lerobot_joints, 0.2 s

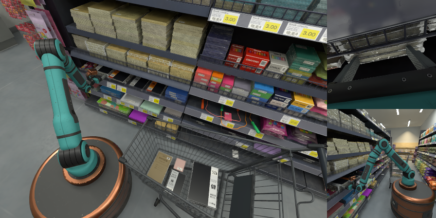R joints -46 42 115 -139 72 165, 760 527 558, 99 13 0, -13 99 0, 110. Base. Camera -10 -597 1497, 57 29 -76, 50 -87 4
{"j1.pos": -46.2, "j2.pos": 42.2, "j3.pos": 114.8, "j4.pos": -139.0, "j5.pos": 72.5, "j6.pos": 165.1, "grip.pos": 100, "forward.pos": 0.0, "left.pos": 0.0, "turn_left.pos": 0.0}

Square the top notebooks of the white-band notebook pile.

{"j1.pos": -47.5, "j2.pos": 40.9, "j3.pos": 117.4, "j4.pos": -137.8, "j5.pos": 73.8, "j6.pos": 165.7, "grip.pos": 100, "forward.pos": 0.1, "left.pos": 0.0, "turn_left.pos": 0.0}
